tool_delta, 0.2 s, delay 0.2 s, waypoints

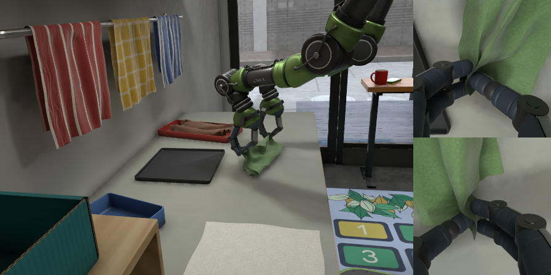R 200 462 1318, -19 98 10, -87 -21 45, 0, tips 0 -17 144, 12 -3 145, -12 0 145. L 98 449 1131, -11 99 6, 87 12 -47, 0, tips 0 -4 143, 12 -17 146, -12 -17 146. Base. Camera 515, -2 33 94, 100 6 0

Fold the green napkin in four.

R500504495501500500500t500510496i500493496m500494497 L499499497502499499500t500493496i500507498m500507498 B500499500
